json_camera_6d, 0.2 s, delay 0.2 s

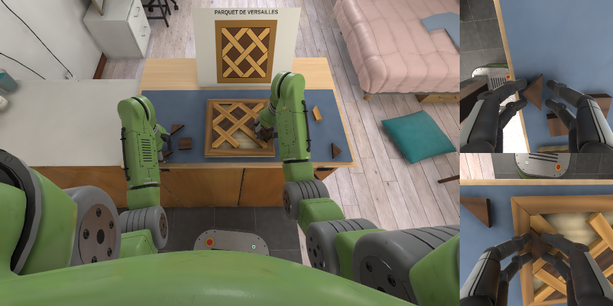R 136 -75 813, -10 43 90, -99 -4 -10, 13, tips 18 -14 146, 18 15 146, -18 16 146, -18 -14 146. L -254 -3 803, 0 43 90, 12 -89 43, 31, tips 18 24 147, 18 -23 147, -18 -24 147, -18 24 147. Base. Head 5 64. Camera 755, 0 -43 -90
{"right": {"position": [0.136, -0.075, 0.813], "rotation": [0.006, 0.902, -0.431, -0.995, -0.039, -0.096], "gripper": 0.013, "thumb": [0.018, -0.014, 0.146], "index": [0.018, 0.015, 0.146], "middle": [-0.018, 0.016, 0.146], "ring": [-0.018, -0.014, 0.146]}, "left": {"position": [-0.254, -0.003, 0.803], "rotation": [-0.992, -0.110, 0.057, 0.124, -0.894, 0.430], "gripper": 0.031, "thumb": [0.018, 0.024, 0.147], "index": [0.018, -0.023, 0.147], "middle": [-0.018, -0.024, 0.147], "ring": [-0.018, 0.024, 0.147]}, "base": [0.000, 0.000, 0.000], "head": [0.095, 1.122]}

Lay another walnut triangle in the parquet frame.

{"right": {"position": [0.135, -0.075, 0.812], "rotation": [0.006, 0.902, -0.431, -0.995, -0.039, -0.097], "gripper": 0.014, "thumb": [0.018, -0.015, 0.146], "index": [0.018, 0.016, 0.146], "middle": [-0.018, 0.017, 0.146], "ring": [-0.018, -0.015, 0.146]}, "left": {"position": [-0.254, -0.004, 0.803], "rotation": [-0.992, -0.111, 0.056, 0.124, -0.895, 0.428], "gripper": 0.019, "thumb": [0.018, 0.017, 0.147], "index": [0.018, -0.018, 0.147], "middle": [-0.018, -0.019, 0.147], "ring": [-0.018, 0.017, 0.147]}, "base": [0.000, 0.000, 0.000], "head": [0.095, 1.122]}
